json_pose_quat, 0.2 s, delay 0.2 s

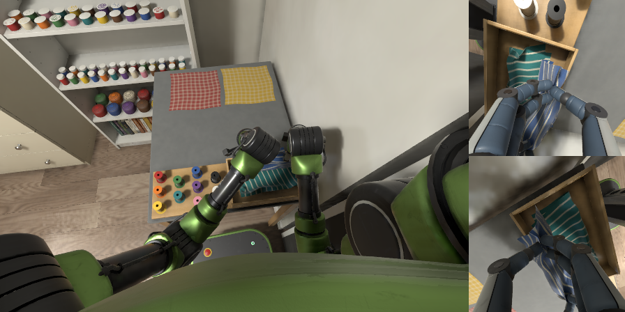R 385 -268 128, 0 0 -100, -90 43 0, 0, tips 0 -13 142, 12 -1 144, -12 0 144. L 400 -115 125, 0 0 -100, 99 14 0, 0, tips 0 13 141, 12 0 140, -12 5 143. Base. Camera 93 -13 808, 43 -8 -90, -18 -98 0
{"right": {"position": [0.385, -0.268, 0.128], "rotation": [0.000, -0.535, 0.845, -0.001], "gripper": 0.000, "thumb": [0.000, -0.013, 0.142], "index": [0.012, -0.001, 0.144], "middle": [-0.012, 0.000, 0.144]}, "left": {"position": [0.400, -0.115, 0.125], "rotation": [0.001, 0.655, 0.755, -0.001], "gripper": 0.000, "thumb": [0.000, 0.013, 0.141], "index": [0.012, 0.000, 0.140], "middle": [-0.012, 0.005, 0.143]}, "base": [0.000, 0.000, 0.000]}

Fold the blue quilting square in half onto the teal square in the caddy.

{"right": {"position": [0.371, -0.268, 0.113], "rotation": [0.000, -0.535, 0.845, -0.002], "thumb": [0.000, 0.011, 0.129], "index": [0.012, -0.019, 0.133], "middle": [-0.012, -0.020, 0.132]}, "left": {"position": [0.391, -0.115, 0.108], "rotation": [0.001, 0.655, 0.756, -0.001], "thumb": [0.000, -0.008, 0.130], "index": [0.012, 0.006, 0.137], "middle": [-0.012, 0.023, 0.132]}}
